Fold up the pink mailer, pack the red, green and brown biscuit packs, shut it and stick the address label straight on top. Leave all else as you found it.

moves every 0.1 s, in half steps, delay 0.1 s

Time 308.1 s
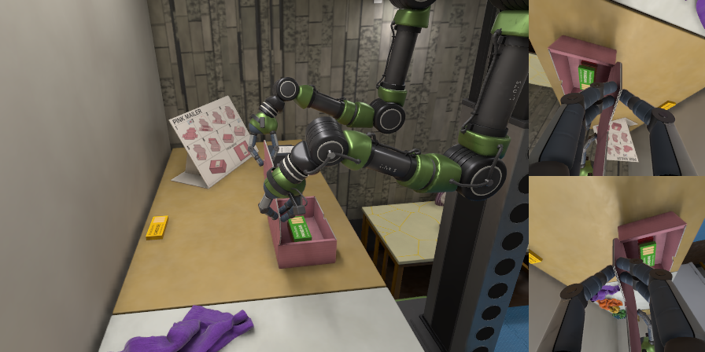C526 R495612512498591458600499494001t500491646i512508647m488511647e601587540 L504612432489591541404501471002t500510646i512492647m488490647e614587429

Rt500516491i500489494m500489494 Lt500485492i500510494m500513493
Rt500525484i500482489m500482490 Lt500476485i500517490m500521489
Rt500526484i500480489m500480490 Lt500475484i500519489m500522488
Rm500480490 Lt500476485
Rt500524485 Lm500522489
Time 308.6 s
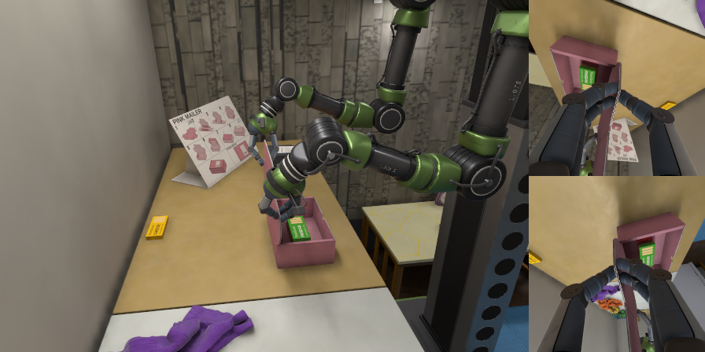C526 R495612511498591458600499494000t500494644i512506646m488509646e601587540 L504612432489591541404501471000t500507644i512494645m488492646e614587429

Ri500480489
Lt500477486
hold
L504502499500498500500
R510500502498510498500 L510502500502490498500
R516500501497522495500 L518502504503478496500
R529502500495538493500 L527502508505460495500
R537502497494552491500 L534502511507448493500
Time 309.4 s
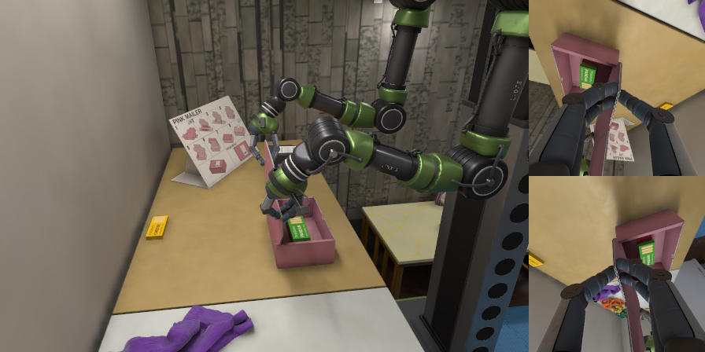C526 R496612511497590457599497487000t500494644i512506646m488509646e602587540 L505612432488590541406503465000t500507644i512495645m488492646e615587429

R542502492492560490500 L539502518510440492500
R541500488492564490500 L538502522512436492500
R538502483491566492500 L533502527511434494500
R533502478489566494500 L527502528511432496500
R529504475489566494500 L522502531511434498500
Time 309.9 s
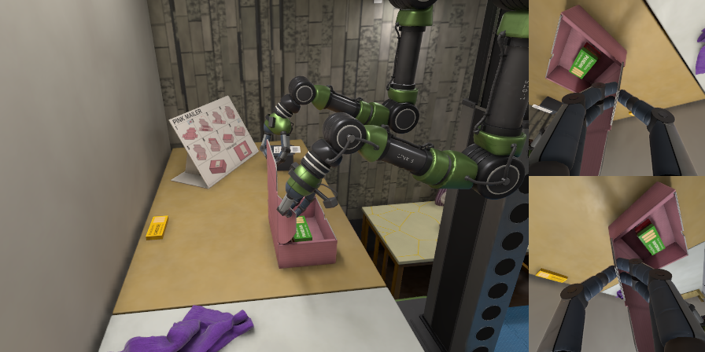C526 R502612511486589457587490452000t500494644i512506646m488509646e611587540 L511612435477589539426510433000t500507644i512495645m488493646e624587431

R528504473489566496500 L520504533511434498500
R524502472491566496500 L518504534510434500500
R522502470490566498500 L516504534510434500500
R520502469490566500500 L511502535510434502500
R519502467490566500500t500523487i500479489m500480490 L509502535509434504500
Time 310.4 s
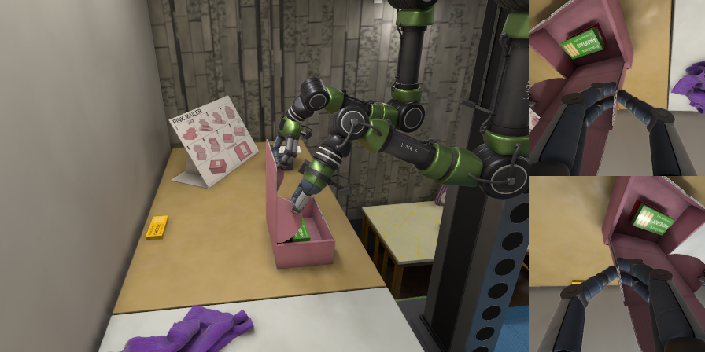C526 R507613505468587462553483417000t500494644i512507646m488509646e616587542 L515612441460587530468517407000t500507643i512494646m488493646e629587431

R519504467489564504500 L509504537509436506500
R520508469490560508500 L511508535508440512500
R535518481489540522500 L529520528505460524500
R550530494490518537500 L547530518500482539500
R563540503490502549500 L561542512498498549500
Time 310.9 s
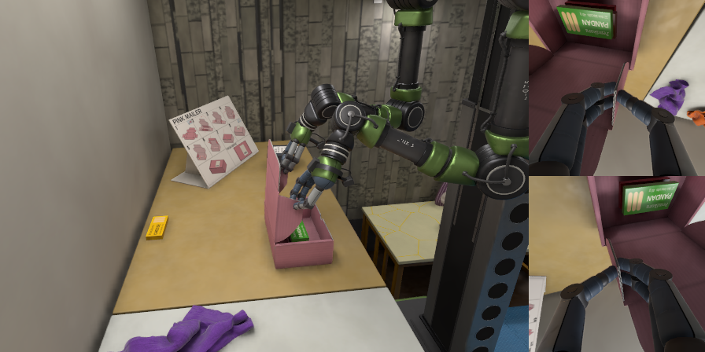C526 R510614501449581473518479404000t500494644i512507646m488509646e617587543 L516614446443581515505521402000t500507643i512493646m488493646e630587430

R566546505491498553500 L565546511495504554500
R560548504492498549500 L559548510496504550500
R548546504493498544500 L547546510495502544500
R531534500494498529500 L529534508498502528500t500478488m500521488
R516520499497498516500
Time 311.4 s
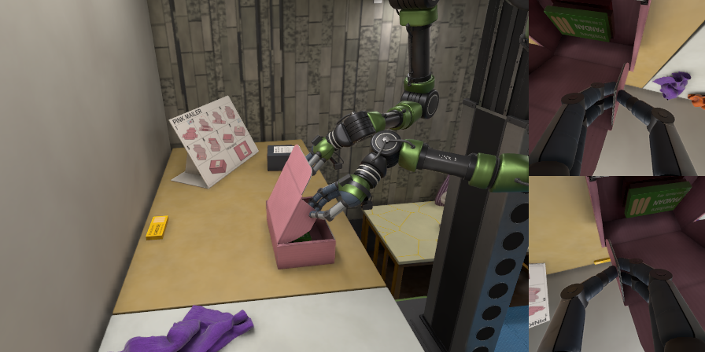C526 R521622502425558469525482405000t500494644i512507646m488509646e635583559 L527622447420558513498518402000t500507643i512493646m488493646e652583418

L507510506
hold
hold
hold
R511512498498500510500 L509514504500500510500
R516524499498500520500t500522488i500478488m500479489 L516526503498500520500
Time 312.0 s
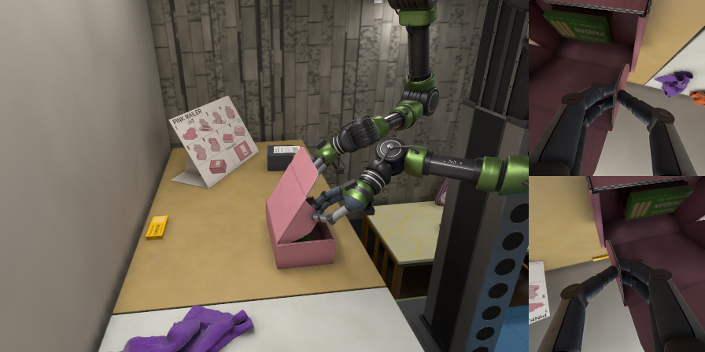C526 R522623502423555468526482405000t500494644i512507646m488509646e637582563 L528623448418555513496518402000t500507643i512493646m488493646e654582415

R524540501496500530500 L524540505496500530500
R527550499495500536500 L527550506495500536500
R529556500494500540500 L527558506496500540500
R525558499494498540500 L523558507496500542500
R521550498495498536500 L519552506497502536500
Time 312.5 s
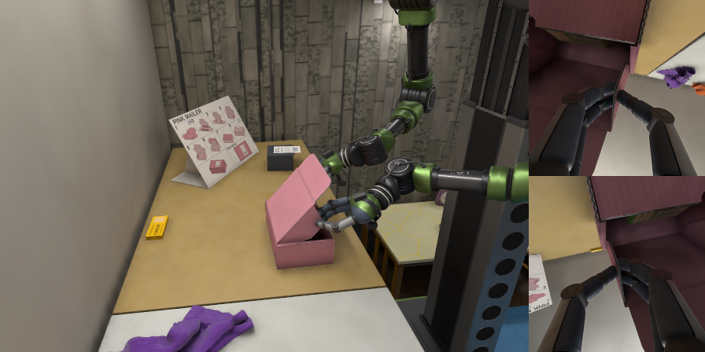C526 R525630503413538467529485405000t500494644i512507646m488509646e636581568 L531629448408538512493515401000t500507643i512493646m488493646e655581410

R517540497496498528500 L513542507496502528500
R511526498496498518500 L509526506498500518500i500521489m500522488
R509514498
R507506497500500502500
hold
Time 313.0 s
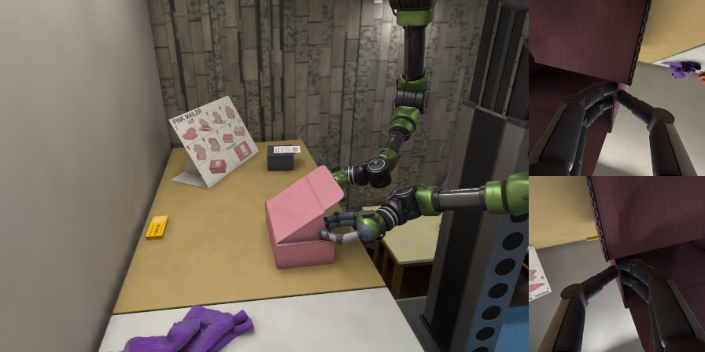C526 R527637503408520465533488406000t500494644i512507646m488509646e632582567 L534636448403520512490511401000t500507643i512493646m488493646e651582409

L504504503500500498500
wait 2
Rt500521488i500477487 Lt500479489i500522488
Lt500489495i500511495m500511495
Lt500499500i500500501m500501500
Lt500501500i500498500m500499500
Lt500503500i500497500m500498500
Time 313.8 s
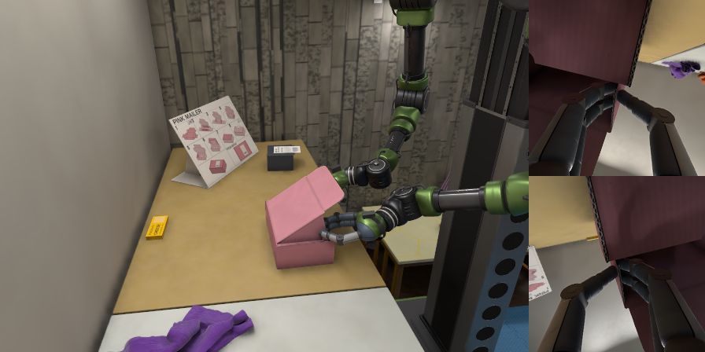C526 R527637503408520466532489406000t500494644i512507646m488509646e632582567 L534636448403520512490512401000t500508644i512492647m488492647e651582409

Lt500503499i500497499m500497499
Lt500509500i500491499m500491499
Lt500520501i500484500m500483500
Lt500531500i500477500m500476500
Lt500531501i500473501m500473501
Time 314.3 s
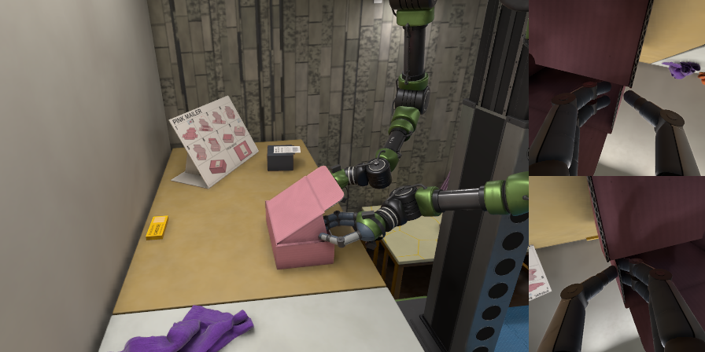C526 R527636503408520466532489406000t500494644i512507646m488509646e632582567 L533637448403520512490512401025t500523645i512480646m488480646e651582409

Lt500527500i500471500m500472500
Lt500518501i500476500m500476500
Lt500510500
hold
hold
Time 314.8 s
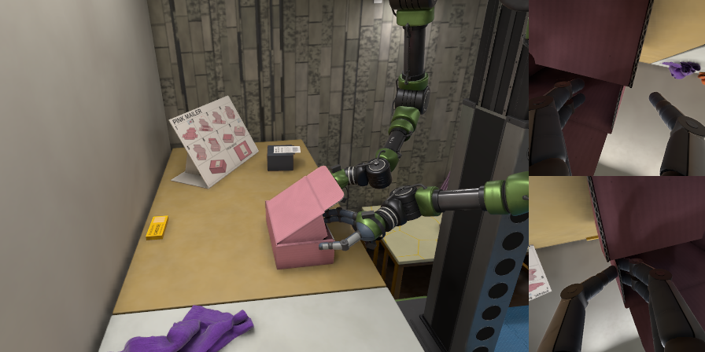C526 R527637503408520466533489406000t500494644i512507646m488509646e632582567 L533637448403520512490512401092t500556646i512446647m488446647e651582409

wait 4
L518496502
L541490498
L568478477506500499500
L588468440517496497500
L576460416521496486500
